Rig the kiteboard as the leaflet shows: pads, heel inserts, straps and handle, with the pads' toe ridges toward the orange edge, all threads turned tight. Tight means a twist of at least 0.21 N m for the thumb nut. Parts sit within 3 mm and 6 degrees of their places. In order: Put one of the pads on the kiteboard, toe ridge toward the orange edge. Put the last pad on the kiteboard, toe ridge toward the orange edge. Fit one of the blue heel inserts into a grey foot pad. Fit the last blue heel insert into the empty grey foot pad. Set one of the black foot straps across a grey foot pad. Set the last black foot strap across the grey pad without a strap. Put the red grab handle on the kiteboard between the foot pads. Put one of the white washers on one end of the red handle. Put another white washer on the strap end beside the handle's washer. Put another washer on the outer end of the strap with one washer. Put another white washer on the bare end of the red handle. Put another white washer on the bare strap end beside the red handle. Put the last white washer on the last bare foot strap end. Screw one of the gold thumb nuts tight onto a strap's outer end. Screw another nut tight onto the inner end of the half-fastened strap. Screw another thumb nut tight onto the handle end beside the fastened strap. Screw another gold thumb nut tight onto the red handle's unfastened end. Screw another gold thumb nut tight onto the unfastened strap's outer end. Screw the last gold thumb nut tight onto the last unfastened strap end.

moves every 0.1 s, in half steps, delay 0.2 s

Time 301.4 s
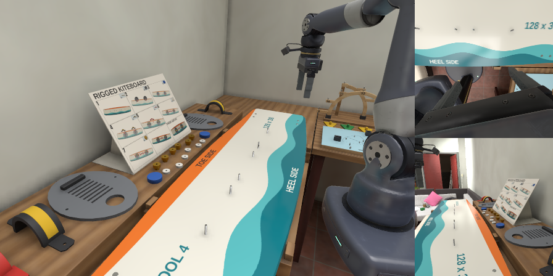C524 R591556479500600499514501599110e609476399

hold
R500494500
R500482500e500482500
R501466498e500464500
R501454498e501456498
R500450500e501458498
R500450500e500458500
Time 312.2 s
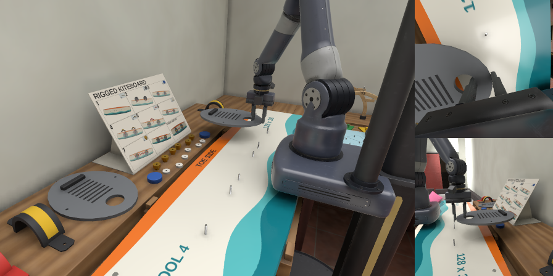C524 R559595504501600499590499457034e574463466

R515472489
R538480481
R559498470501502502500
R576514462
R581524459
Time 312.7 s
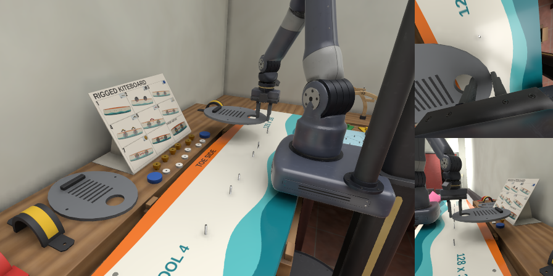C524 R565591501500600499590500457034e577460461

R583532459
R581536459
R572534463
R559530470
R540526479
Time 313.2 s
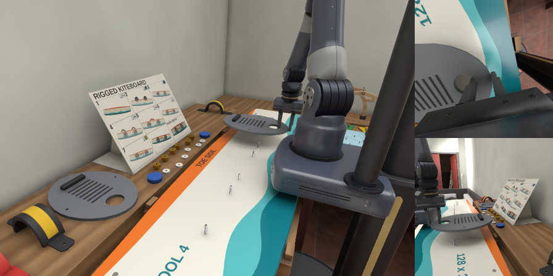C524 R587599491499600499590500456034e587460463

R526520486
R515514491
R505506497
R500502500
hold
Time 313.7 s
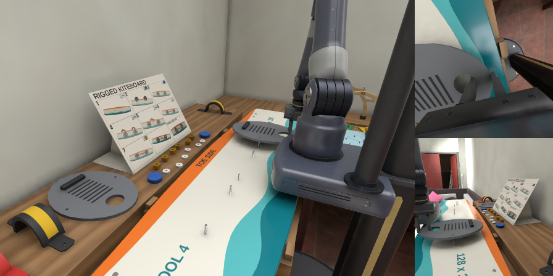C524 R595605487500600499590500456034e593464470

hold
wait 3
R496498501
hold
hold
hold
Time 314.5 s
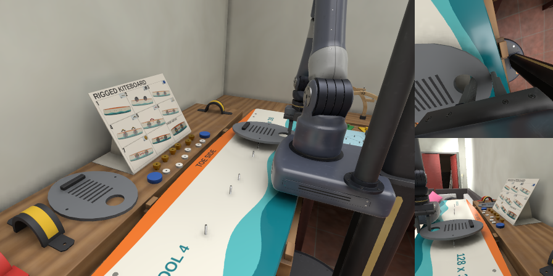C524 R595605487500600499590500456034e593464470

R498502499
R498506499
R498508499
R500506500
R500506500
R498506499
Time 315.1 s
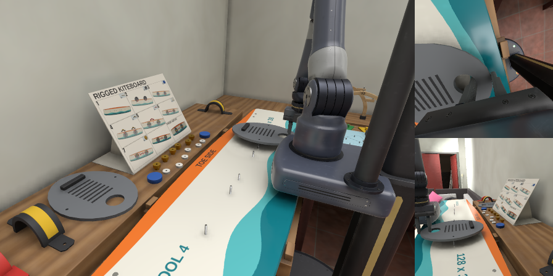C524 R595607487500600499590500456034e593465472

R498508501
R498508499
R500508500
R498508499
R498508501
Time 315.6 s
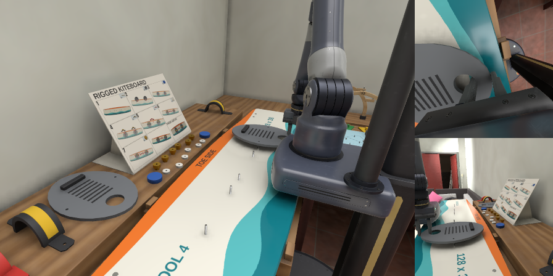C524 R595609487500600499590500456034e594467476

R498508499
R500508500
R500508500
R498508499
R498508499
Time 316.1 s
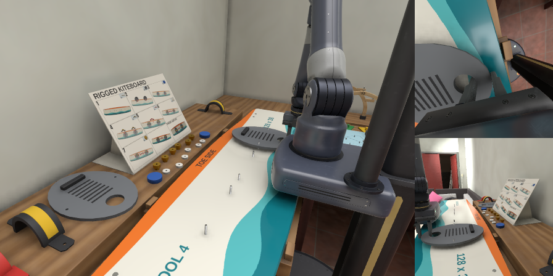C524 R595612487500600499590500456034e594469478

R498508499
R498506499
R498504499
hold
R500498500
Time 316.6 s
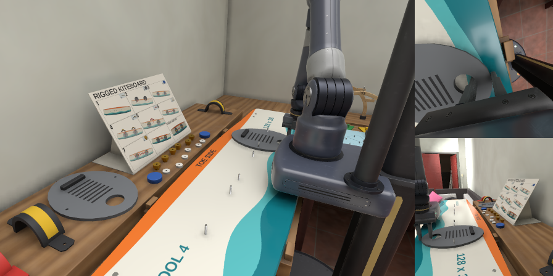C524 R595614487500600499590500456034e594471482

hold
hold
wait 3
R498500499500500500512
hold
hold
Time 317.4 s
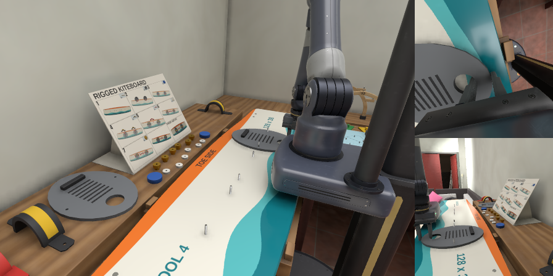C524 R595614487500600499590500456034e594471482

hold
hold
hold
R492478500500496500500
R478458498500488500500
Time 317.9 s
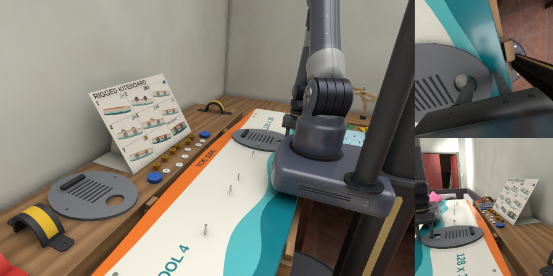C524 R595614487500600499590500456046e594471482

R446454492501476498500
R416460489500464500506
R393468483500454500500
R386478477500448500500
R379484471499444502500
